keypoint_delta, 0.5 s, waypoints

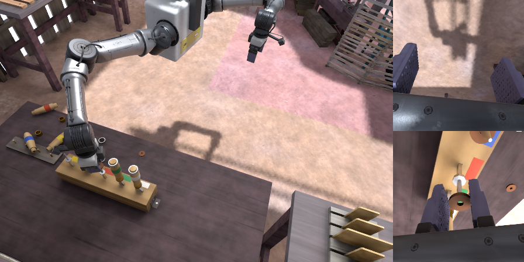R -318 803 452, 0 100 1, -19 -1 98, 27. L 329 706 1039, 0 100 0, -50 0 -87, 94. Base. Camera 983, 5 79 61, 100 -6 0

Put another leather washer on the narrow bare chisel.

R499528498497500529507500475 B500500500
